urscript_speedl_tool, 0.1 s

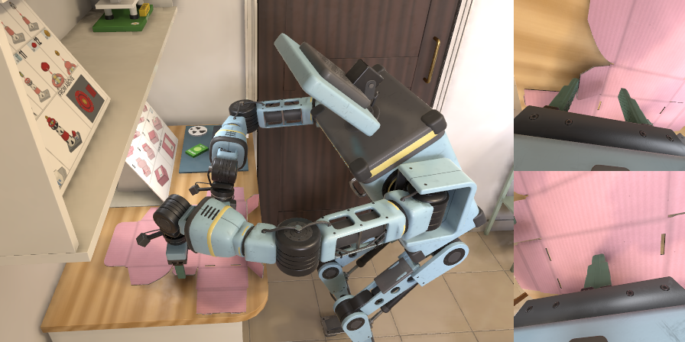R -120 899 924, -13 95 -28, -9 27 96, 0. L -202 863 781, -1 99 17, -5 -17 98, 71. Base. Camera 915, 0 58 81, 100 0 0

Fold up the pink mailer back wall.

speedl(in_tool([0.000, 0.000, 0.000, 0.00, 0.00, 0.00]), a=5) # right
rq_move(254) # right
speedl(in_tool([-0.005, 0.023, -0.074, -0.24, 0.00, 0.05]), a=5) # left
rq_move(94) # left
set_base([0.000, 0.000, 0.00])
